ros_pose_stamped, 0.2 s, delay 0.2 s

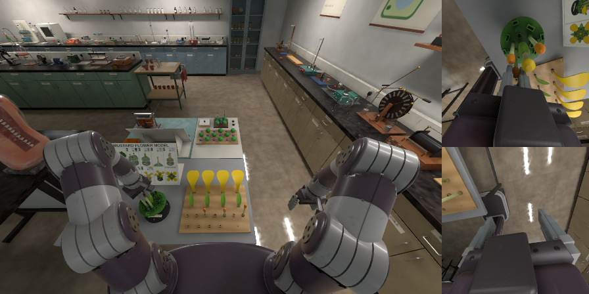R 315 -374 229, 0 0 -100, 0 -100 0, 94. L 368 370 228, 0 0 -100, 85 -53 0, 15. Base. Camera 24 0 903, 71 0 -70, 0 -100 0
right_pose: {position: {x: 0.3154, y: -0.3744, z: 0.2293}, orientation: {x: 1.000, y: 0.000, z: -0.001, w: 0.000}}
right_gripper: {position: 0.0940}
left_pose: {position: {x: 0.3678, y: 0.3699, z: 0.2280}, orientation: {x: -0.873, y: -0.487, z: -0.001, w: 0.002}}
left_gripper: {position: 0.0145}
base: {forward: 0.0000, left: 0.0000, turn_left: 0.000}

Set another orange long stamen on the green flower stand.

right_pose: {position: {x: 0.3153, y: -0.3745, z: 0.2293}, orientation: {x: 1.000, y: 0.000, z: -0.001, w: 0.000}}
left_pose: {position: {x: 0.3680, y: 0.3699, z: 0.2169}, orientation: {x: -0.873, y: -0.487, z: -0.002, w: 0.002}}
left_gripper: {position: 0.0050}
